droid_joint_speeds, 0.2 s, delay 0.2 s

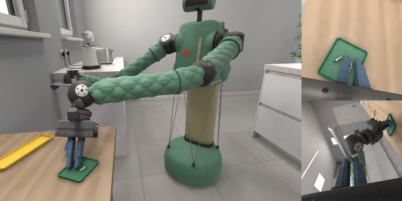R joints 48 34 -37 83 -56 37 -160, 985 -149 191, 47 88 7, 8 3 -100, 8. L joints 76 4 -70 37 -144 75 68, 1152 77 22, 45 29 -84, 54 -84 0, 11. Torso joints 599. Camera 1354 504 348, -77 -56 -31, -59 81 -1

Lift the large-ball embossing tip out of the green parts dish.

[0.00, 0.00, 0.00, 0.00, 0.00, 0.00, 0.00, 1.00, 0.00, 0.01, 0.00, 0.02, 0.01, 0.00, -0.03, 1.00, 0.000]
